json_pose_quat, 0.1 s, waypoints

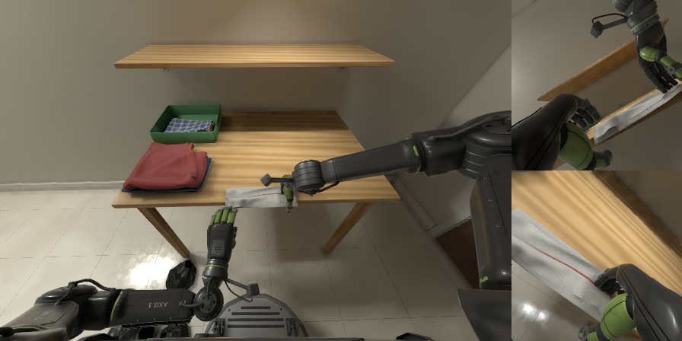R 452 -111 22, -15 0 -99, 99 4 -15, 69, tips 15 5 125, 21 89 126, 4 88 125, -13 88 121, -28 91 109. L 376 71 12, 84 -13 -53, -54 -2 -84, 52, tips 15 -13 124, 21 -80 125, 4 -80 126, -13 -81 122, -28 -83 110. Base. Head 0 46. Camera 102 0 534, 70 0 -72, 0 -100 0
{"right": {"position": [0.452, -0.111, 0.022], "rotation": [0.052, -0.690, -0.720, 0.052], "gripper": 0.069, "thumb": [0.015, 0.005, 0.125], "index": [0.021, 0.089, 0.126], "middle": [0.004, 0.088, 0.125], "ring": [-0.013, 0.088, 0.121], "little": [-0.028, 0.091, 0.109]}, "left": {"position": [0.376, 0.071, 0.012], "rotation": [0.297, -0.602, 0.634, -0.384], "gripper": 0.052, "thumb": [0.015, -0.013, 0.124], "index": [0.021, -0.080, 0.125], "middle": [0.004, -0.080, 0.126], "ring": [-0.013, -0.081, 0.122], "little": [-0.028, -0.083, 0.110]}, "base": [0.000, 0.000, 0.000], "head": [-0.001, 0.800]}

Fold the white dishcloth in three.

{"right": {"position": [0.451, -0.111, 0.020], "rotation": [0.054, -0.685, -0.724, 0.055], "gripper": 0.067, "index": [0.021, 0.088, 0.126], "middle": [0.004, 0.088, 0.126]}, "left": {"position": [0.377, 0.071, 0.013], "middle": [0.004, -0.081, 0.126], "little": [-0.027, -0.083, 0.110]}}
